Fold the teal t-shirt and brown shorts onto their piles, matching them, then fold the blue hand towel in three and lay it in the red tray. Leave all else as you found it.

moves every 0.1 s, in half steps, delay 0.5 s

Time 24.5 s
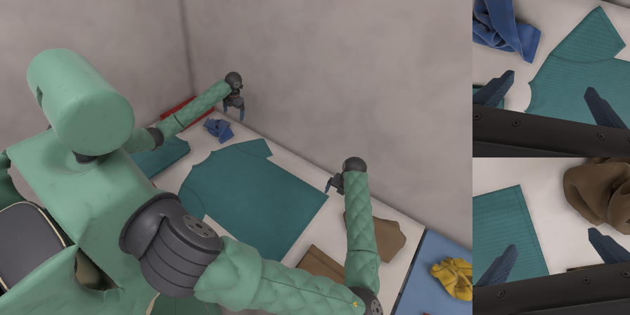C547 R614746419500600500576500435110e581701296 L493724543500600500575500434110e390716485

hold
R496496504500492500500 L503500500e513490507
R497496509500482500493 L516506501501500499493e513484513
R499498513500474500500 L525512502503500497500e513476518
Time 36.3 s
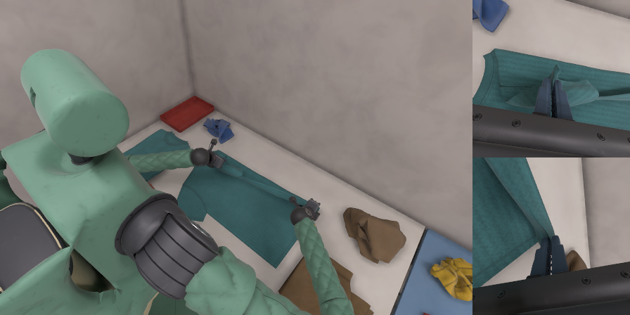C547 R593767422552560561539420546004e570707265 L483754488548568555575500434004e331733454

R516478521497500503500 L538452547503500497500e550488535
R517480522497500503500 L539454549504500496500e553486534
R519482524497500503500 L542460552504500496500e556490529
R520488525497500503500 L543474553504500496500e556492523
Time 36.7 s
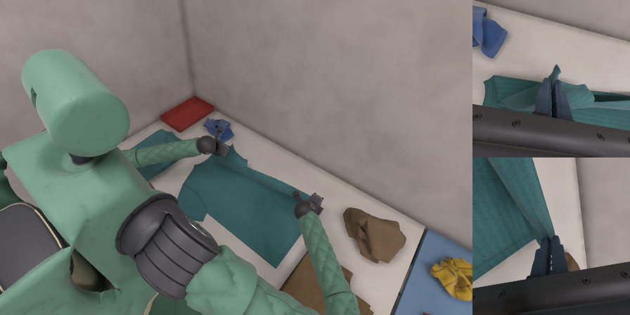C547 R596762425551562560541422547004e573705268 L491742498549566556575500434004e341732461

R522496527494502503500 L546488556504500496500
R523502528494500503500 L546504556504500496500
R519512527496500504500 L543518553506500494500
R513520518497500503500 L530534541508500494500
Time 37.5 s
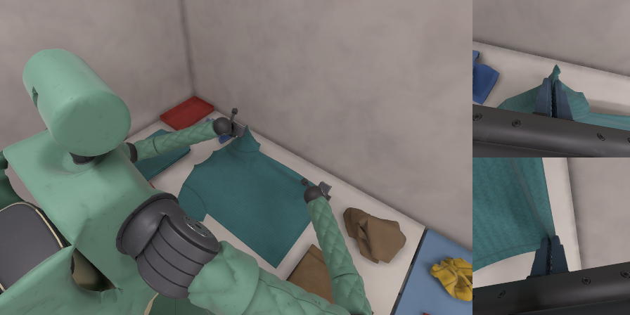C547 R606758436548568555544427552004e578703280 L511730520552560560575500434004e361729472

hold
R499498499
hold
hold
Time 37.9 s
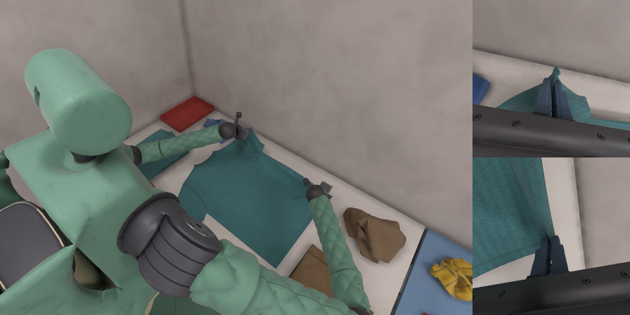C547 R608764438547570553546429553004e577704283 L516739526555555563575500434004e363732468

R497496500
hold
hold
L497498500
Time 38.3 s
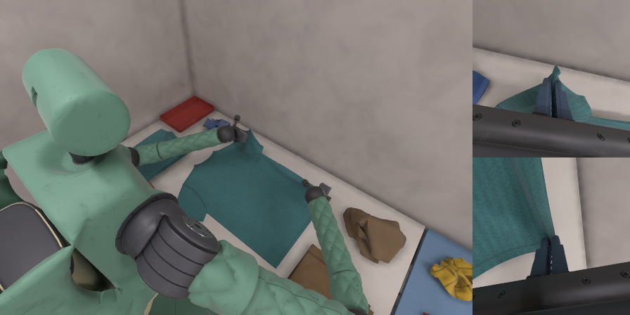C547 R607764437547570554546429553004e577705283 L515741525556553564575500434004e362732467

hold
hold
hold
hold
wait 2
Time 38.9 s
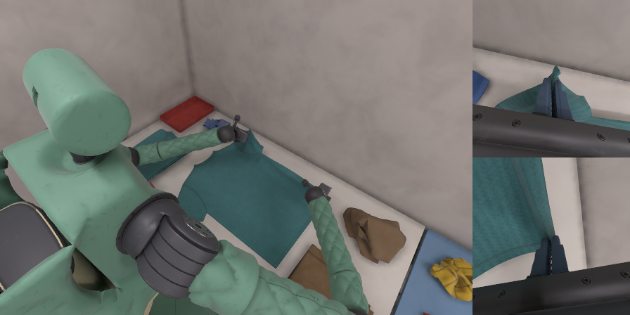C547 R607764437547570553546429553004e577705283 L515741525556553564575500434004e362732467

R493496493501500499500 L488498489503500497500
R488496489506500497500 L477498478506500494500
R483498483508500494500 L467500465511500491500
R478498479508500491500 L461504457513500490500
R478500476508500491500 L458508454513500487500
R480502478510500493500 L460510455514500488500e458522454
R478506476510500493500 L461514457514500488500e461520454
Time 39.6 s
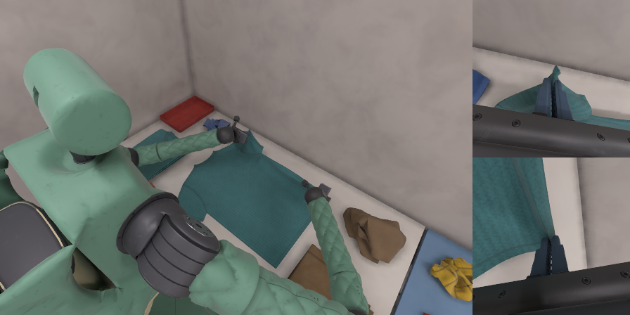C547 R606765436547570554545428553004e577705282 L514741524556551565575500434004e361733466

R477506475508500491500 L463516458514500488500e462522447
R478506476508500491500 L463520458513500490500e465524441
R477510475508500491500 L461524457513500487500e466524434
R476512476510500493500 L463524458513500487500
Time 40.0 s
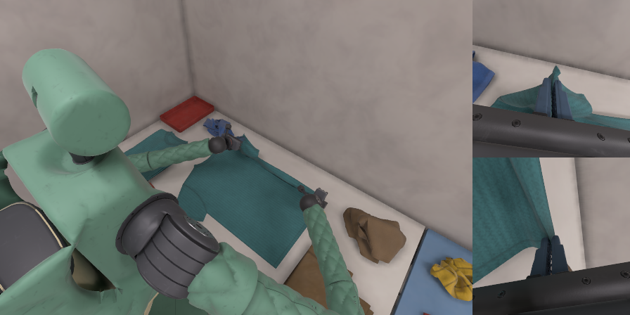C547 R602765432551563558541423548004e574707276 L506742514560541569575500434004e350737457

R477512478510502493500 L461526460511500491500
R478514476508502491500 L461528460511498491500
R478514479507500493500 L465526461508498491500e478518434
R483512483506500494500 L471522469507500493500
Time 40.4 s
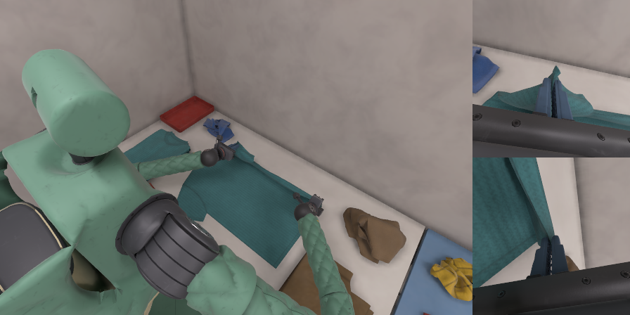C547 R598767427554557562537418543004e570709269 L498747505563529572575500434004e340742445

R488508489504500496500 L480514481507500496500
L490508490
hold
R499496499
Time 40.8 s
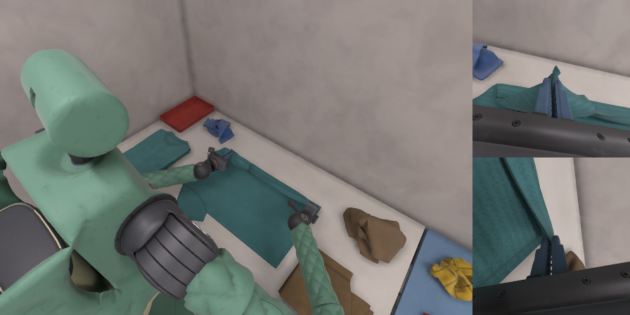C547 R593771421557550565532413537004e564714263 L490753496565518574576500434004e332746429

hold
L496496499
hold
R497496500 L496498499
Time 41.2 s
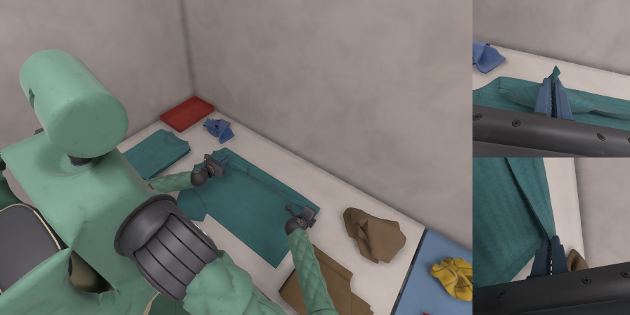C547 R591773419558547567531412535004e561716261 L487756492565514575575500434004e328748420

L496498499
hold
hold
hold
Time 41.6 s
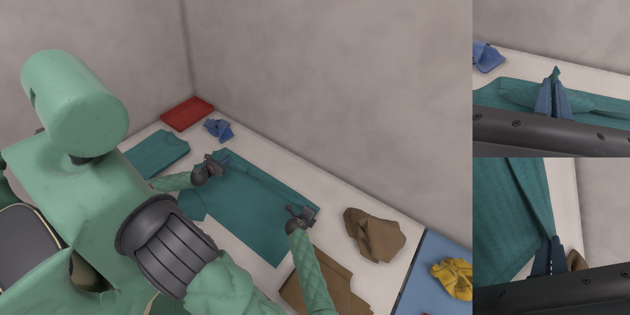C547 R591773419558547567531412535004e561716260 L486756492565514575576500434004e328748420

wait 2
R496498499 L487500490
R496502496 L477502478
R494504494 L467504465e474496478
R491504492500500500510 L461506457499500499505e467494471
R486502486500500500506 L458506454e465494464
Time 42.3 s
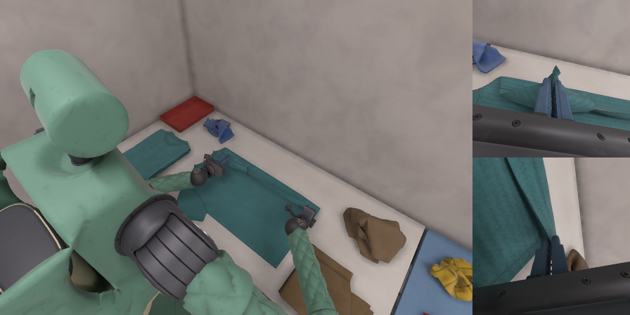C547 R591773419558547567531412536004e561716261 L486756492565514575576500434004e328748420

R477502478e500494489 L454506450e463490461
R470500468496500504500e508482483 L451504444496500504500e456482477
R464496460487500510510e514474480 L448500441490500510512
R460490455483500514500e521464478 L448496441485500513500
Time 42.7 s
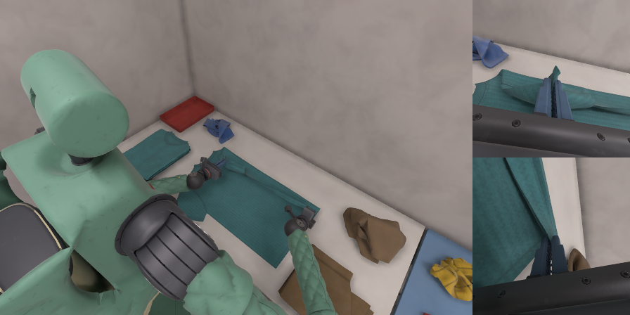C547 R591774419558547567531412535004e560716260 L481757487565514575575500434004e324748417

R455480451480500517525 L448494441483500514515
R458470454478500517500 L452492448483500514500
R463466458476500519500 L461492457483500514500
R476476474485500513500 L477492475489500509500
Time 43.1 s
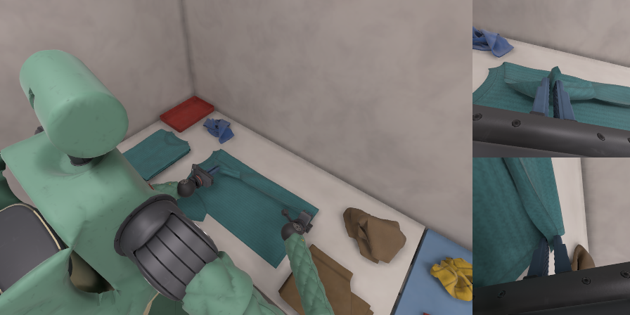C547 R586775413557550565533414538010e560714256 L471758475565518574575500434018e314744409

R490490493
R497498500
hold
hold
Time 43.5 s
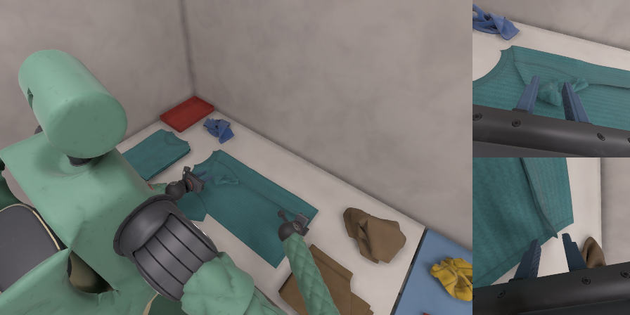C547 R577770403549566557543425550035e566704251 L461757463562534571575500434035e303738409

hold
L497498500
L499500501
hold
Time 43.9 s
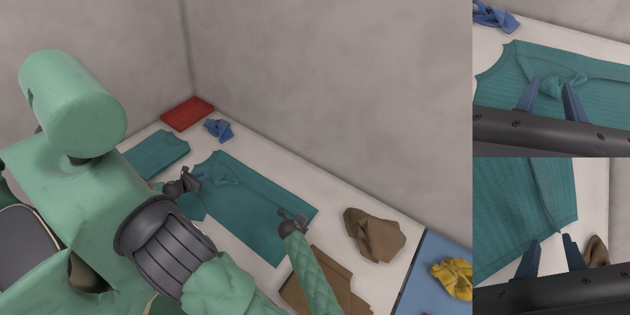C547 R575768400547570553546429553035e568701250 L459757461561537570575500434035e300736410

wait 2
R499496501497500503500 L499498501500506506500
R500496503496500504500 L503500503502512513500e500484561
R501496504493500504500 L507500504502518518500
R501496504490500507500 L510502504502524524500
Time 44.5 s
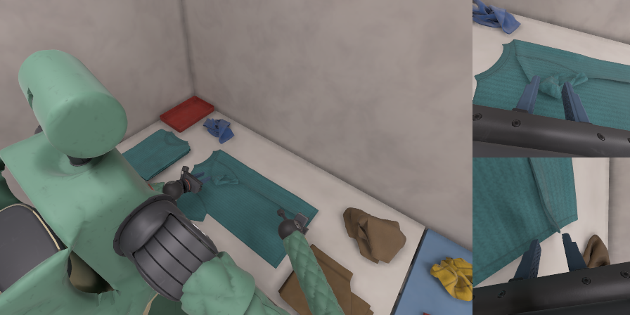C547 R575768400547570554546429553035e568700250 L459757461561537570575500434035e300736410

R501496504492500509500 L511502503500526525500
R501496504492500509500 L510502504500526525500
R501494504490500507500 L509502503500526525500
R501494504490500507500 L509502503500526525500
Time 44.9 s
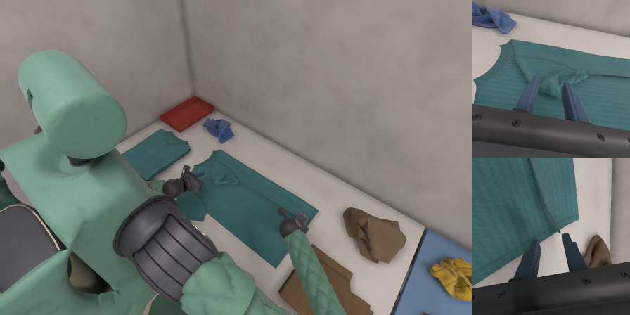C547 R575768401545573552548431555035e569700251 L460757461562541567571505430035e300734416

R501496504492500509500 L509502503502526527500
R501496504492500509503 L509500503502526527500
R501496504490500507500 L509502503500526525500
R501496504490500507500 L507502504500526525500
